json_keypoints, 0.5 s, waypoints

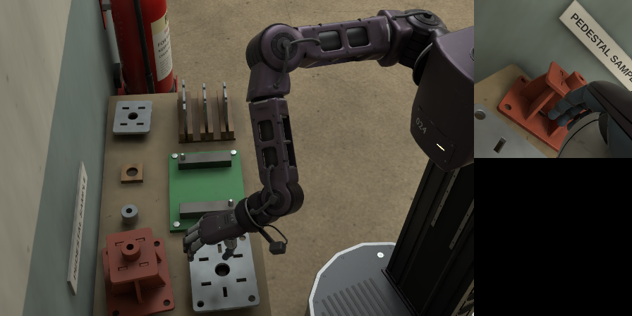R 586 -18 91, 23 -7 -97, 93 -29 24, 56, tips 13 5 105, 18 74 106, 3 74 105, -10 75 102, -23 76 91. Base. Camera 797 554 1088, -28 -59 -76, -91 41 1
{"arm": {"points": [558.6, -9.1, 207.9, 550.7, -6.8, 82.3, 621.2, -28.7, 100.5], "thumb": [12.5, 5.2, 104.7], "index": [17.6, 73.7, 105.6], "middle": [3.4, 74.1, 105.3], "ring": [-10.4, 75.0, 102.3], "little": [-23.1, 75.9, 91.4]}, "base": [0.0, 0.0, 0.000]}

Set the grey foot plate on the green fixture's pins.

{"arm": {"points": [572.3, -14.5, 144.6, 564.9, -12.5, 18.9, 635.6, -34.6, 37.6], "thumb": [12.7, 4.8, 104.7], "index": [17.6, 73.9, 105.6], "middle": [3.4, 74.2, 105.3], "ring": [-10.5, 74.9, 102.3], "little": [-22.7, 76.6, 91.1]}, "base": [0.0, 0.1, 0.000]}
